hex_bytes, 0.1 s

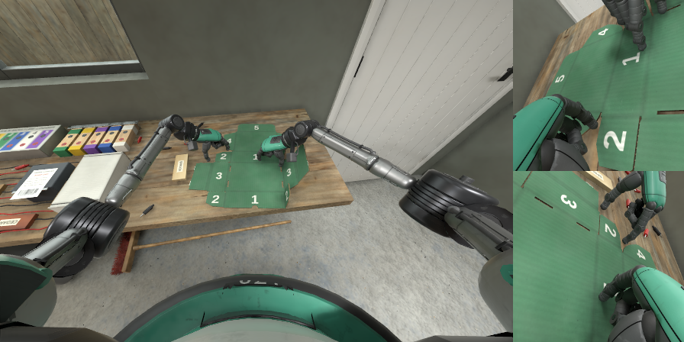R 52 518 457, 3 100 10, -94 -1 34, 49, tips 15 3 125, 14 90 126, 6 44 74, -10 40 66, -21 39 60. L -162 518 503, 6 100 5, -81 8 -58, 53, tips 16 0 124, 15 -92 125, 6 -44 74, -10 -40 66, -21 -39 60. Base. Head 1 50. Camera 535, 0 79 62, 100 0 0

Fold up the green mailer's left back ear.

8008008008008008006C18087ED8008008008008008008008008008008008008008008008008008008009A67F37F1802800800800800800800800800800800800800800800800800800
